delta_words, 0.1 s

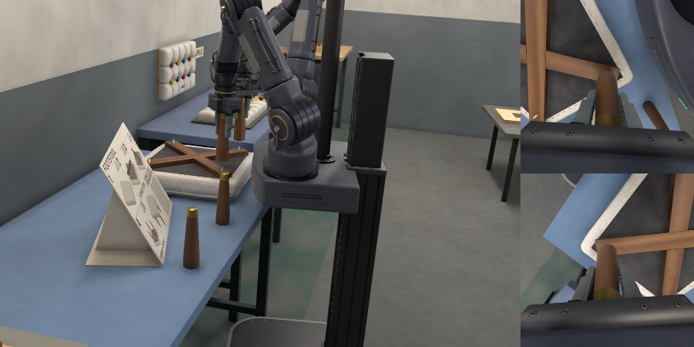R -41 509 2139, 0 100 0, -84 0 -54, 34. L -88 511 1893, 0 100 0, 69 0 -73, 34. Base. Camera 734, 2 32 95, 100 -6 0

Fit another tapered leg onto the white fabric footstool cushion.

R right 1 down 18 near 1 close 15 L down 16 near 1 close 16 B500500500
